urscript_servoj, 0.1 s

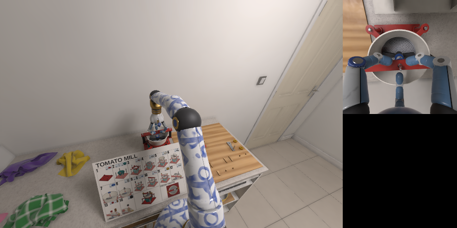R joints 6 39 17 67 -6 81 -49, 592 50 1080, -11 6 -99, 52 85 0, 38, tips 0 -26 131, 21 10 131, -27 15 134. Torso joints 579. Base. Camera 25 125 1621, 78 -24 -57, -30 -96 0
servoj([0.1085, 0.6883, 0.2975, 1.1678, -0.1103, 1.4093, -0.8617])
rq_move(187)
set_thumb([0.000, -0.026, 0.131])
set_index([0.021, 0.010, 0.131])
set_middle([-0.027, 0.015, 0.134])
set_torso([0.579])
set_base([0.000, 0.000, 0.0000])

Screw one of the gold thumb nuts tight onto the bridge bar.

servoj([0.1043, 0.6802, 0.2992, 1.1144, -0.1075, 1.4711, -0.8624])
rq_move(171)
set_thumb([0.000, -0.031, 0.132])
set_index([0.026, 0.015, 0.132])
set_middle([-0.028, 0.016, 0.134])
set_base([0.000, 0.000, 0.0003])
